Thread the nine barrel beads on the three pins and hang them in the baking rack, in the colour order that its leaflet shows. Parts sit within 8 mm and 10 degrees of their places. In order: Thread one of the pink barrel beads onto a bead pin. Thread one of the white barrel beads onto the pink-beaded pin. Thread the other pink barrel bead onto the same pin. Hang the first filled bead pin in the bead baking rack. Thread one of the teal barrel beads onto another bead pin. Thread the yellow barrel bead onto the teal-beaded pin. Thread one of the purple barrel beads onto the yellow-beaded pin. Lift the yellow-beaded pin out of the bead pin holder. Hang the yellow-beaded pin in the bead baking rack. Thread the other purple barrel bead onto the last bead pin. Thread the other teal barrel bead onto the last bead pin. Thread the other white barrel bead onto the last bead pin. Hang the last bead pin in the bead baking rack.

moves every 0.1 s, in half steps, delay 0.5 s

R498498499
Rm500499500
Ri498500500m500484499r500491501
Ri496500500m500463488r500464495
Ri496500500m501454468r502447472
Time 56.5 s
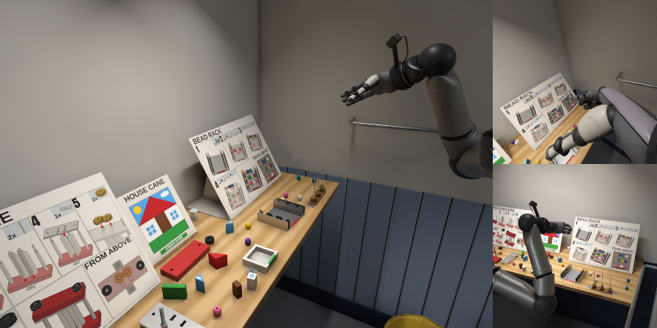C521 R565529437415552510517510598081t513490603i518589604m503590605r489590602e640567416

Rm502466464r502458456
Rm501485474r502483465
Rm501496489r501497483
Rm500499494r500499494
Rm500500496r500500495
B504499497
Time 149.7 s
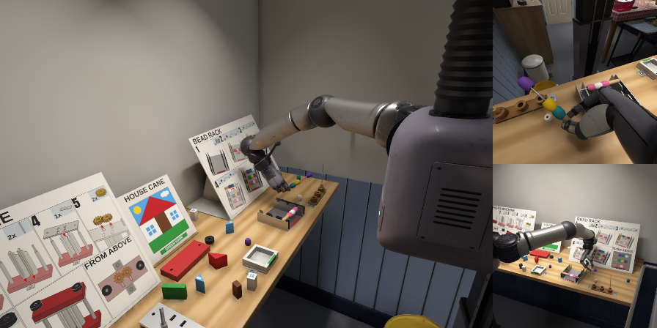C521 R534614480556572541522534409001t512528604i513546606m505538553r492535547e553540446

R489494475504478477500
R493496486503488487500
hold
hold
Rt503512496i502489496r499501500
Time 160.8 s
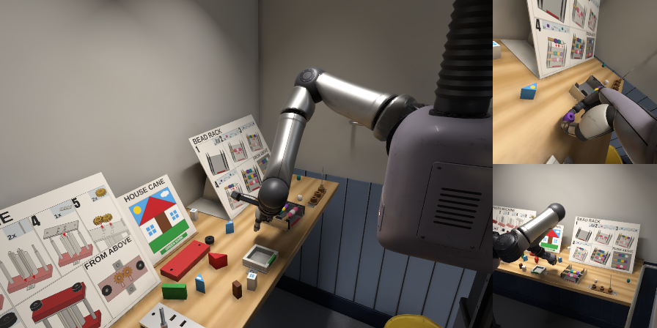C521 R507616427469594511534500594004t513527604i513551605m506537556r492534550e541521436

R593470589500514500500r500501499
R587472592501514498500e622462488
R585472595501514498500e574432465
R584470599501516498500e524408447
R581468605501516498500e485400437
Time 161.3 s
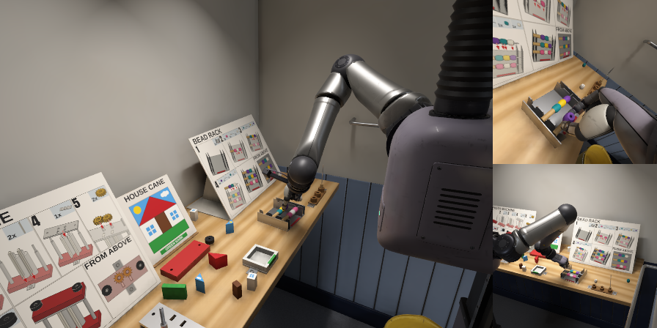C521 R530609444470594514543500590005t513527604i513551605m506538553r492535548e567514447

R579466608501516498500e461412438
R577466610501516498500e446430444
R574464610501516498500e434450454
R572466610502516501500e428470468
R566466605500514500500
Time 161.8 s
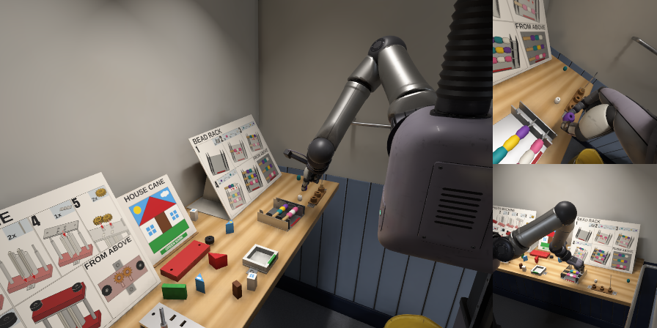C521 R548604464472595516552501586005t513527604i513551605m506538553r492536547e589504444

R558470596501512498500
R543476573501508498500
R525486542
hold
R503496503
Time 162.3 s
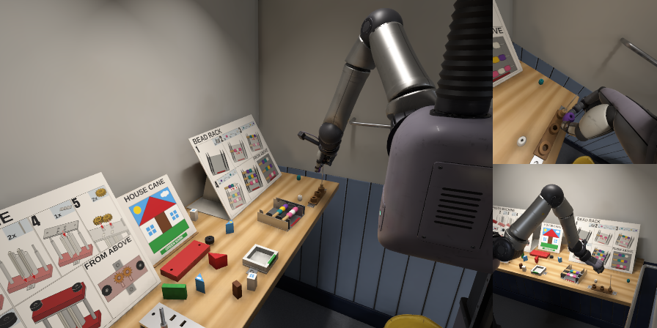C521 R562598485474595519561500580005t513527604i513551605m506538553r492536547e579490433

hold
Rt502511497
R500500497
R500504497
R498510499
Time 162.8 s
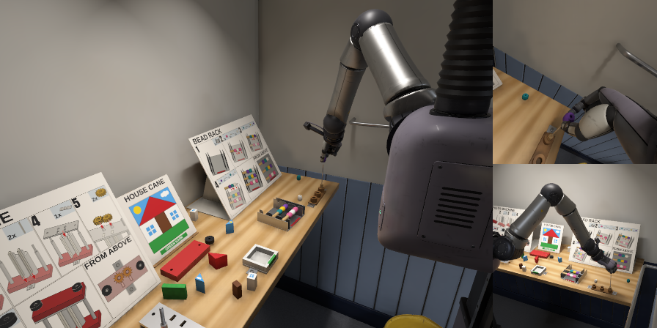C521 R571594499475595521565500576005t513527604i513551605m506538553r492536547e573490432

R500514500
R500516500
R500520497
R500528497
R500548497
R498568499
